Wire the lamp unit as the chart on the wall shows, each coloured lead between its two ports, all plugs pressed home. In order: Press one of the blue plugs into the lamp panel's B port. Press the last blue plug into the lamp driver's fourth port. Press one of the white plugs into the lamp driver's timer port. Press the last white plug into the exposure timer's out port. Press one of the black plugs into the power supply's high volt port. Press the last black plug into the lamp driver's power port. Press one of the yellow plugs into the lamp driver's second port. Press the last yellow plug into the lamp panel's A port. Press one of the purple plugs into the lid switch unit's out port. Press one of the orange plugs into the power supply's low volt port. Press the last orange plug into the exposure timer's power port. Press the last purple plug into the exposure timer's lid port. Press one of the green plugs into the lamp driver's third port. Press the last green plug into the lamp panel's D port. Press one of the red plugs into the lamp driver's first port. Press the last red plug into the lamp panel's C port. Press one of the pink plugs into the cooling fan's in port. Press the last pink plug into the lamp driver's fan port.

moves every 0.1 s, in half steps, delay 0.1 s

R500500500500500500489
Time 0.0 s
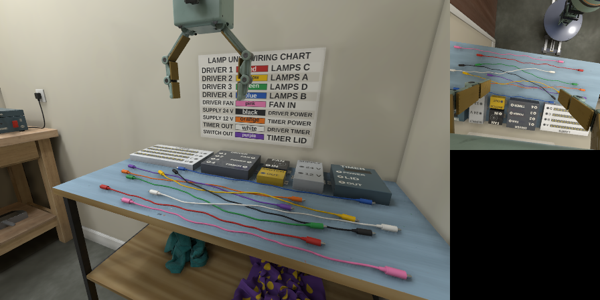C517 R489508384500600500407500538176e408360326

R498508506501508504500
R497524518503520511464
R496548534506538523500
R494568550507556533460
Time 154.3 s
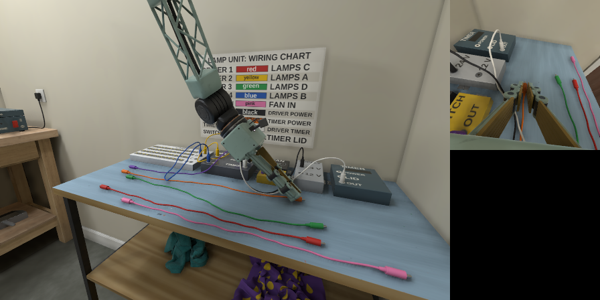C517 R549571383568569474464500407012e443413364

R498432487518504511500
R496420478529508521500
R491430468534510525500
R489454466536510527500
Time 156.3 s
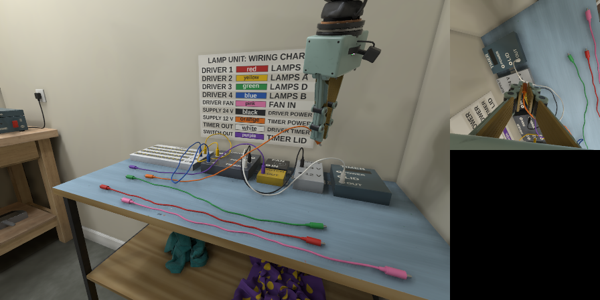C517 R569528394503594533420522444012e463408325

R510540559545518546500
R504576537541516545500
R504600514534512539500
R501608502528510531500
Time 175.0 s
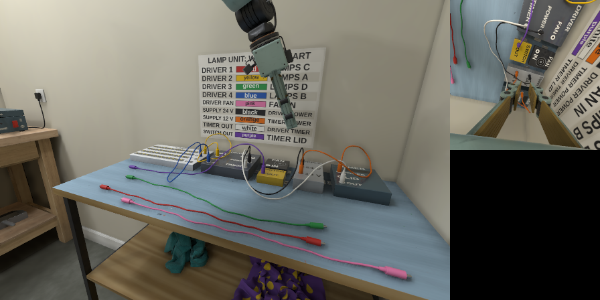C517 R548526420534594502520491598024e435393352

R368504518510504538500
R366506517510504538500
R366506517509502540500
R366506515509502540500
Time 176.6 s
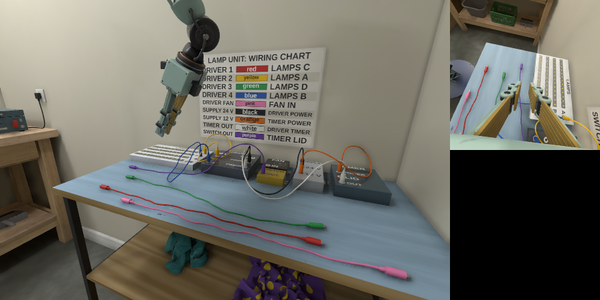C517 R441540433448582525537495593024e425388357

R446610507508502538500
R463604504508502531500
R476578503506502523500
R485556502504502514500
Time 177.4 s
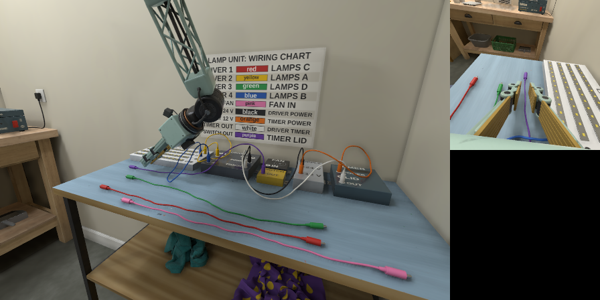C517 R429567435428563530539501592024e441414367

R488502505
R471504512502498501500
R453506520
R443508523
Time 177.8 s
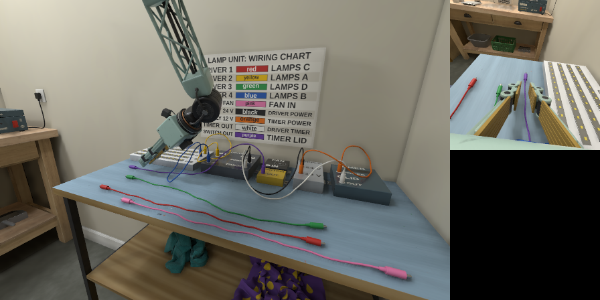C517 R425567436428563530538500592024e439414370

R441512524
R448518520500498500500
R467522513
R481522509500500500500
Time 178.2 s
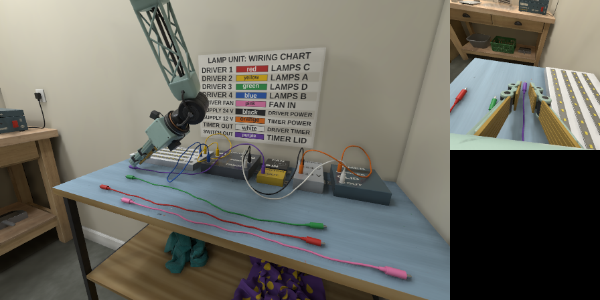C517 R413570441428563529537500593024e434414375

hold
R498504501
hold
R500500500500500500477
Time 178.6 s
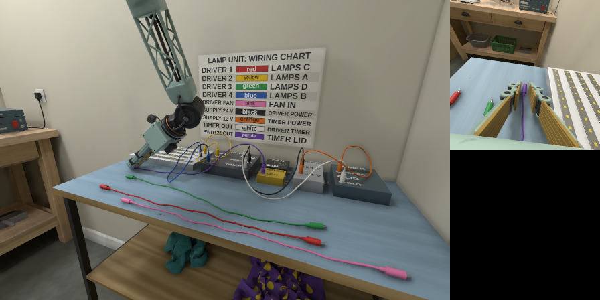C517 R412572442428563529537500593024e434415376

hold
hold
hold
hold
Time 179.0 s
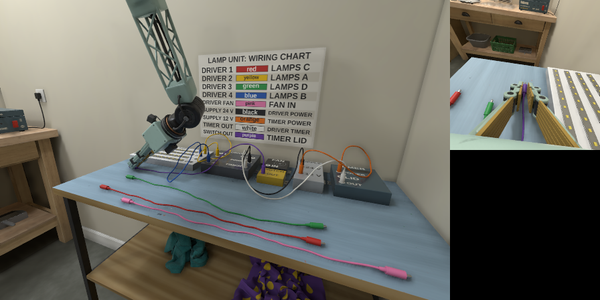C517 R412572442428563529537500593013e434415376

hold
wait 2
R501482498501500498500
R500462492499500496500
R501450469495500482500
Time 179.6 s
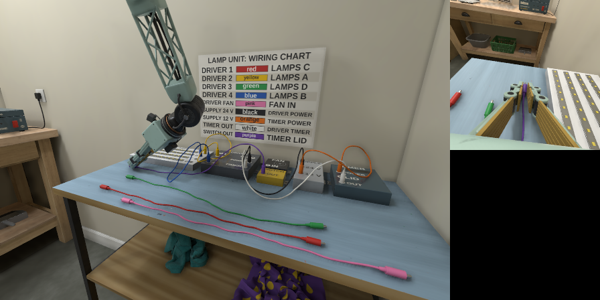C517 R412569441429564529538499593012e432412375

R501452446490498470500
R501460417487498465500
R505474391487496465500
R510482374486496469500
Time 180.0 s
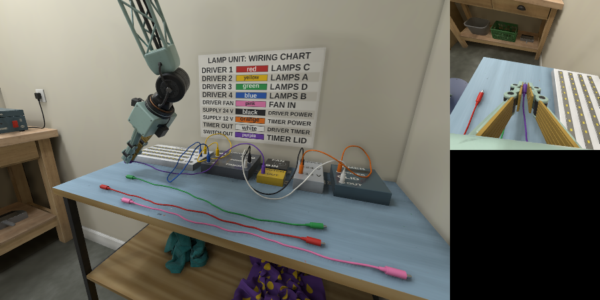C517 R412561425444579527538496592012e421390363

R513484368486496471500
R517484370485494473500
R521482371486494475500
R538476378486496477500
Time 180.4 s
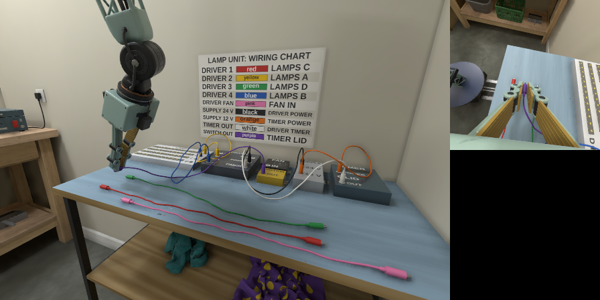C517 R416557398460589522536493593012e415374347

R555472389486496477500
R579466408484496477500
R599464431485496479500
R612460451487496480500
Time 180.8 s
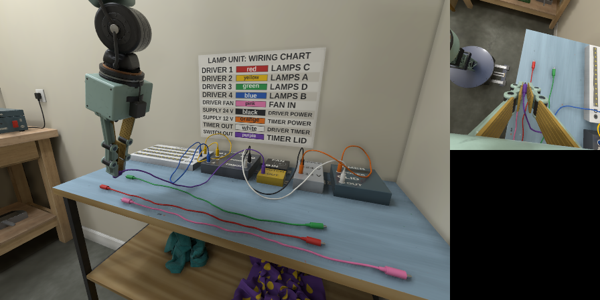C517 R431550378474595517534493594012e411364332

R620462466489498482500
R622460473489498480500
R626460476489500480500
R626458476491500481500
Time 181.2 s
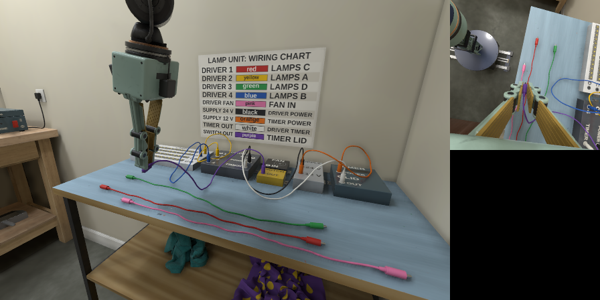C517 R456542372484598511532495594012e413362325

R628460477492500479500
R628462481494498479500
R629464488494498479500
R630468496492500479500
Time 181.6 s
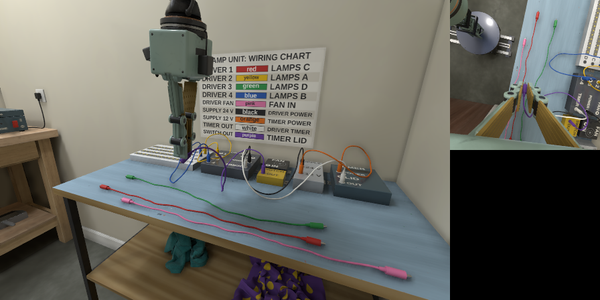C517 R482533368495600507531495595012e417363321

R631472507492500479500
R630476517492500479500
R632480526494500477500
R629480529494500477500
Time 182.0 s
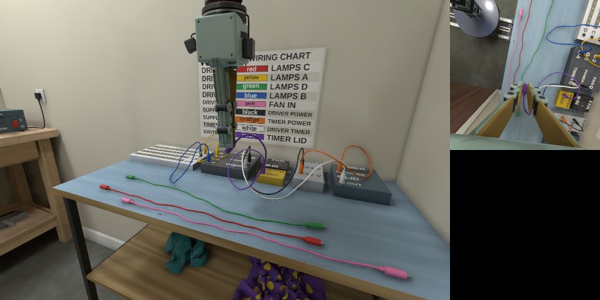C517 R509528370506600502530496595012e424369324

R630482534496498478500
R631484536496498478500
R631484536494498477500
R630484534494500477500
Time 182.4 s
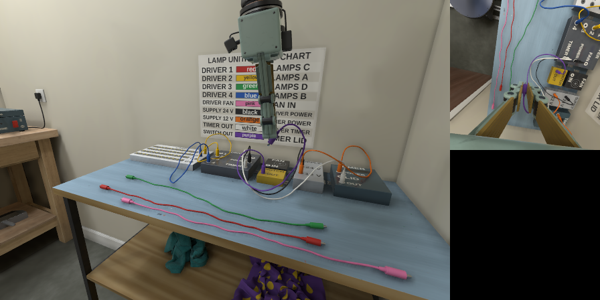C517 R535524377517599498529497596012e434378329

R629484536496500478500
R629488538496498478500
R627490543495498476500
R624496553492498471500
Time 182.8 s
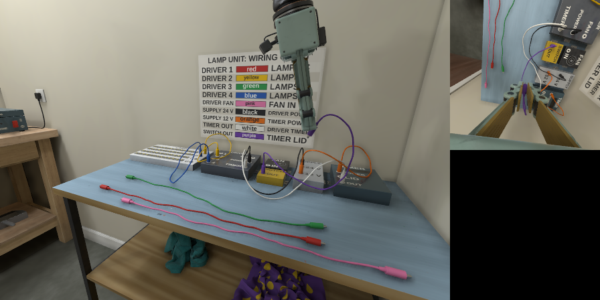C517 R561521385527596495528498596012e445392336

R621504564492498469500
R607528569491498466500
R591558568490498464500
R566590559490498462500
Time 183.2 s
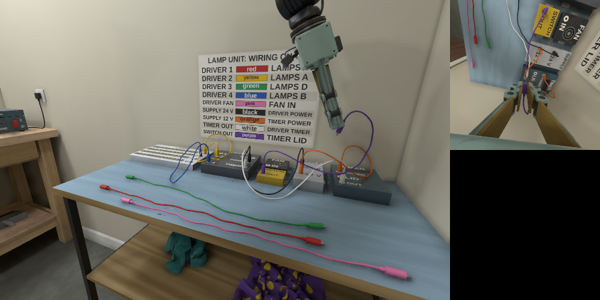C517 R583526398542590489527499596012e453410348

R542612543490498464500
R523618528494496471500
R511610518496496478500
R505588510498498487500
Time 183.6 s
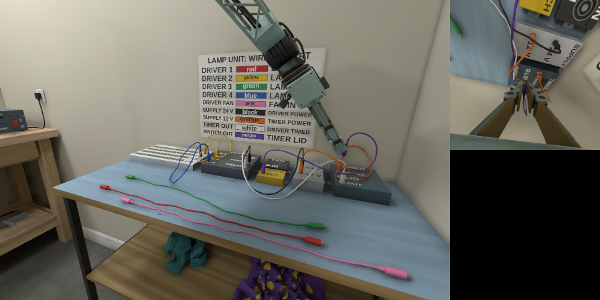C517 R589548404558580484526500597012e455424358

R502562507
R501534502
R500514500
hold
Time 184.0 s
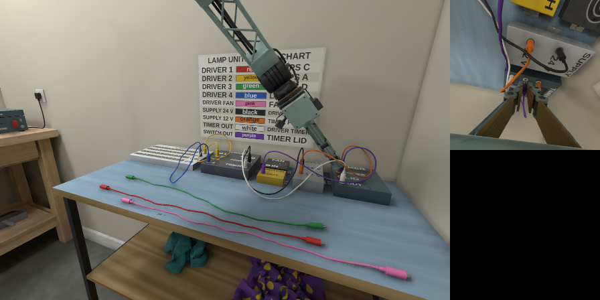C517 R590557405561578484526500597012e457429360

hold
hold
R500502500
R500508500
R500512500
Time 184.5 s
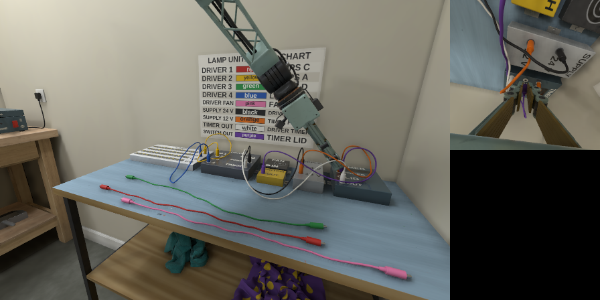C517 R590557405560578484526500597012e457429360

R500512500
R500512500
R500512500
R500514500
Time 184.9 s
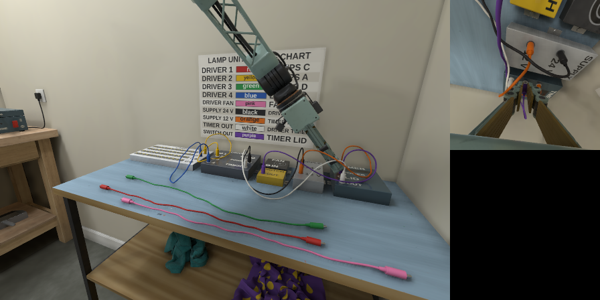C517 R590560405561578484526500597012e457430361

R500516500
R500518500500498500500
R500520500
R500524500
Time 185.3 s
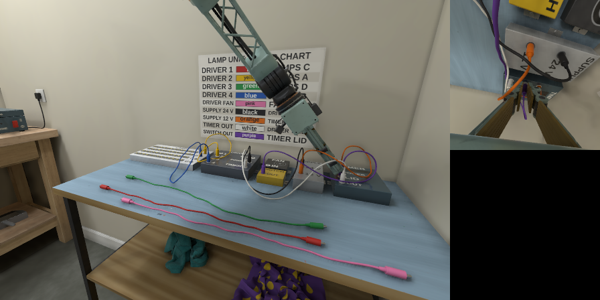C517 R590561405562577484525500597012e457431361

R500526500
R500526500
R500502500500500500500
hold
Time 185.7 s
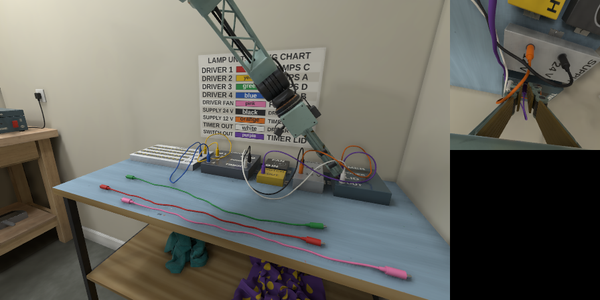C517 R590562405563576484525500597012e457431362

R500500500501500504500
hold
hold
hold
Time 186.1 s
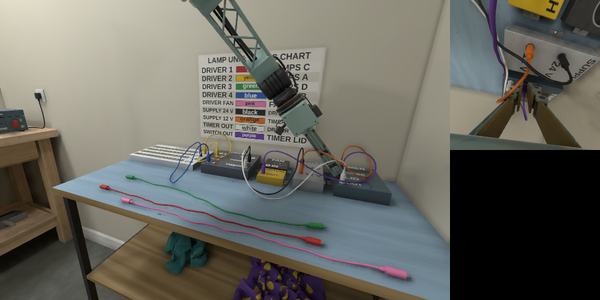C517 R590562405561577484525500597012e458431361

hold
hold
hold
R500500500500500500500
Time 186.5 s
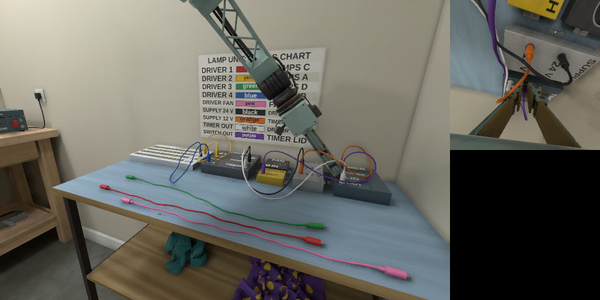C517 R590562405562577484525500597012e458431361

hold
hold
hold
R500500500499500502500
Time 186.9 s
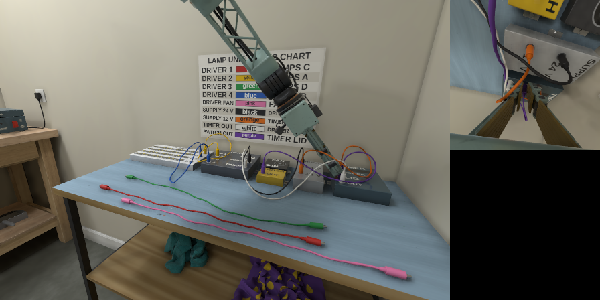C517 R590562405561577484525500597012e458431361

hold
hold
hold
hold
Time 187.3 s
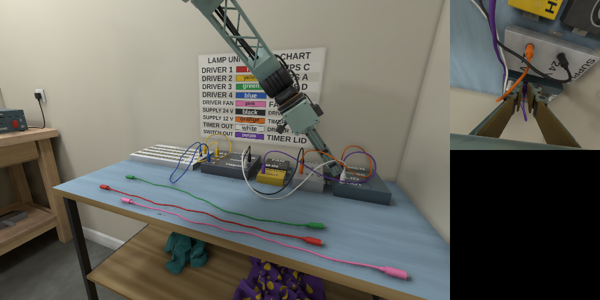C517 R590562405560578484526500597012e458432361

hold
R500500500501500502511
hold
hold
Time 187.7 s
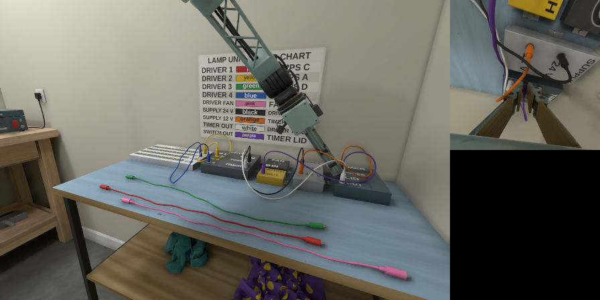C517 R590562405559579484526501597018e458432361

R500500500499500498500
hold
R493492502501500498500
R482476505
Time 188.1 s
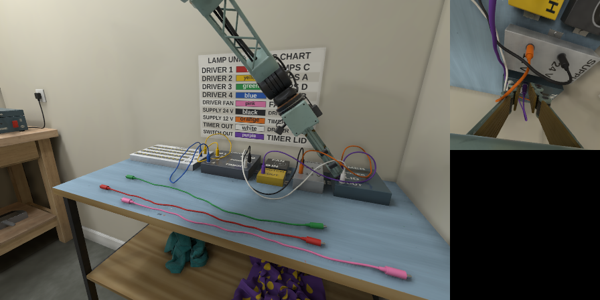C517 R589562405560578483526501597024e458432361

R467450507
R455430510501500504500
R456408508504500514500
R465392506508502523500
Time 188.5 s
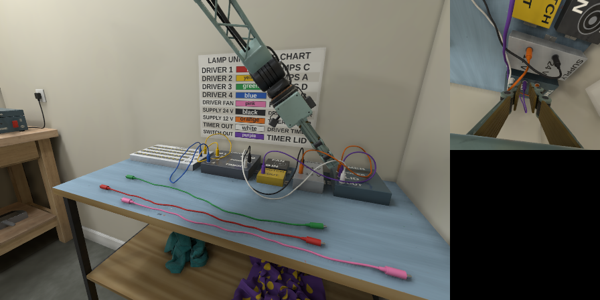C517 R582551407560578485525499597024e451418359

R458392500509502532500
R437400500513502541500
R408424502514502544500
R386454504512502543500
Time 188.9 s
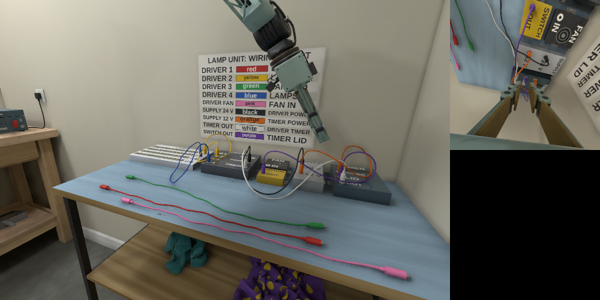C517 R571529407542590491526497596024e446405351

R371484506511502541500
R367498507512502539500
R365502504512502539500
R367504507510502538500
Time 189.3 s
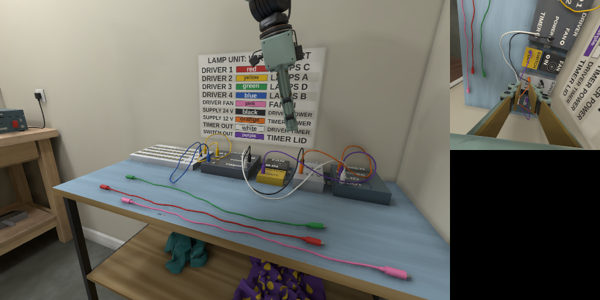C517 R545526408520598498528496596024e439393347

R367506505510500538500
R367506505510500538500
R365506504510502538500
R367506505510502538500
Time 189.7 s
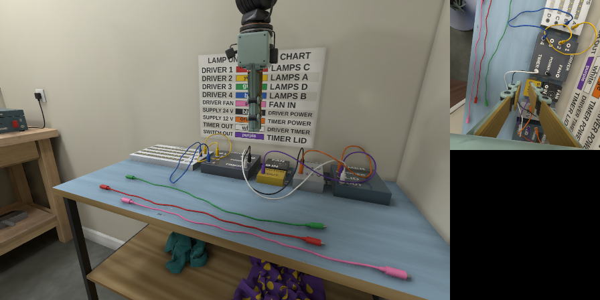C517 R517527409498600505530496595024e433386344

R367508505510502538500
R369508506512500539500
R367508505510500538500
R367508505510502538500
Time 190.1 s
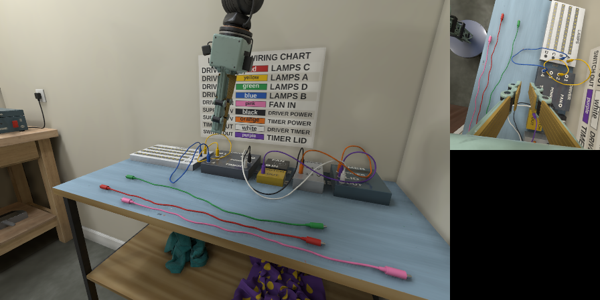C517 R490529410477597512532496595024e429381342

R367512505510502538500
R369518506510500538500
R376532505512500539500
R384554506511500541500
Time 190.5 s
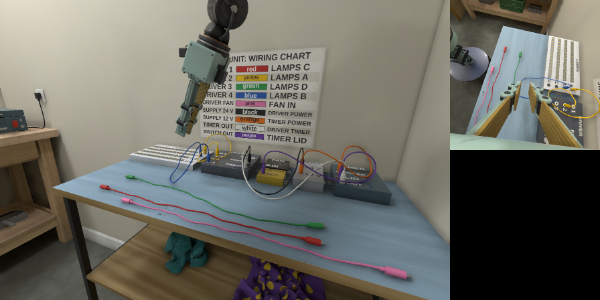C517 R462532410456588518533498594024e428381342

R401580504511500541500
R422598504510500538500
R441606502509502534500
R458604500508502529500
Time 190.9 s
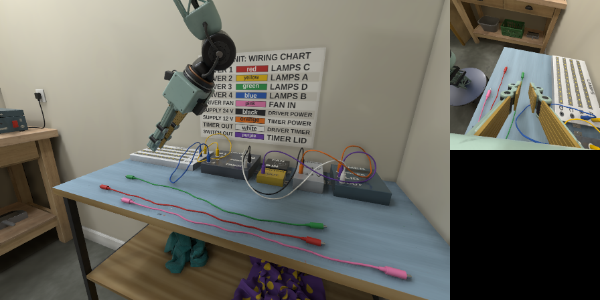C517 R443549411436574523534500594024e440396350

R471586500508502521500
R483560501506502514500
R489534501504502507500
R496516501501500502500
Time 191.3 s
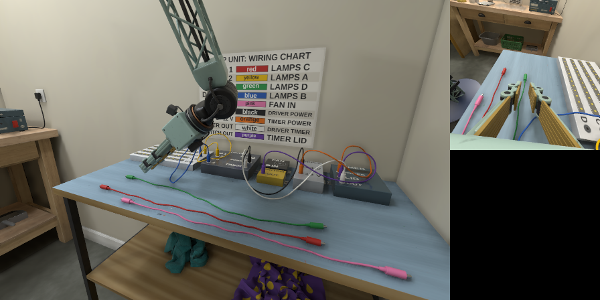C517 R437564411427563526534501594024e449411354

hold
hold
R488502505
R472504511
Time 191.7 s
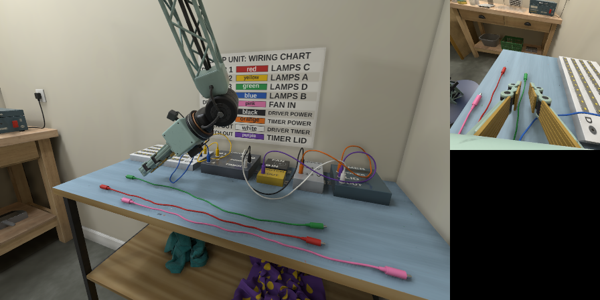C517 R437565411427562526534501594024e449411354

R454508516
R442512519
R442518521501498498500
R449524518
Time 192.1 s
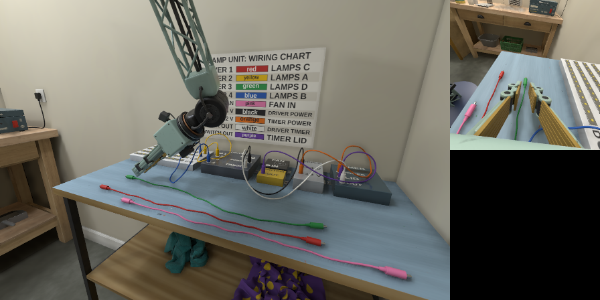C517 R427568415427563526534501594024e445410360

R467524513
R481522507
R493512502
hold
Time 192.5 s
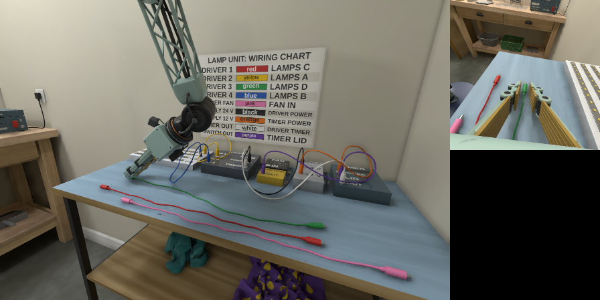C517 R420572417427563526533500594024e443412363

R500500500
R500500500500500500477
hold
hold
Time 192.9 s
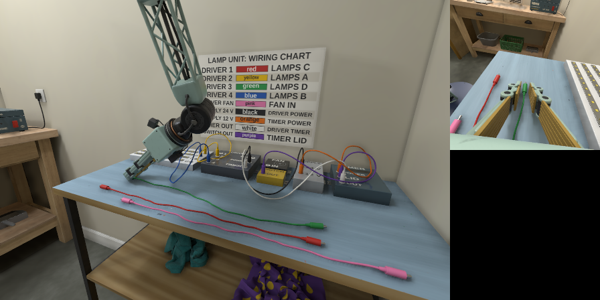C517 R420572417427563526533500594024e443412363

hold
hold
hold
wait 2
R500482500
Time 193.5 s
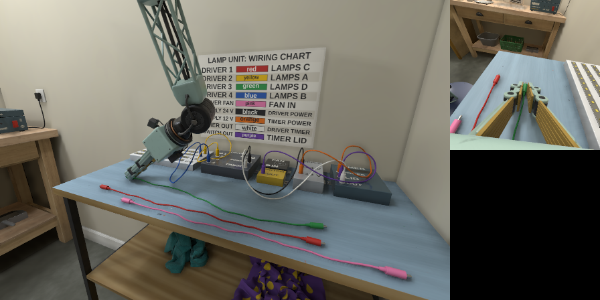C517 R420572417427563526533500594012e443412363

R501458502499500498500
R509430505496500491500
R518410509493500481500
R524398511491498474500
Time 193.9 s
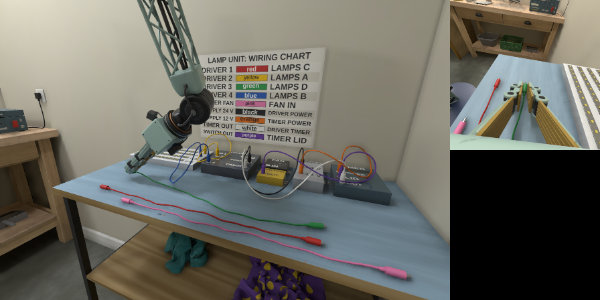C517 R422562418430566526534500594012e436400359

R527394514490498470500
R540396520487498465500
R557398527484498456500
R577414537480498448500
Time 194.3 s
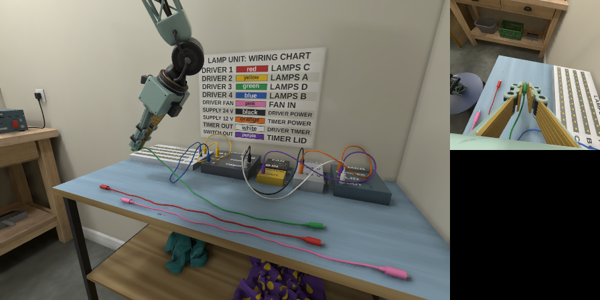C517 R429540421447582520534499594012e417378352

R593432546479498442500
R608458552478498439500
R612476553479498438500
R611488555481498436500
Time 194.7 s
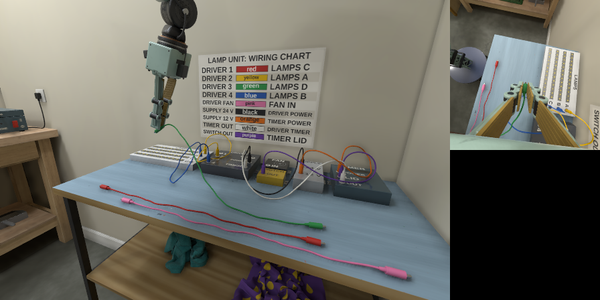C517 R449528430481598506533500595012e404373355

R606494552483498437500
R602504551483498437500
R592522548482498439500
R583536545482498441500
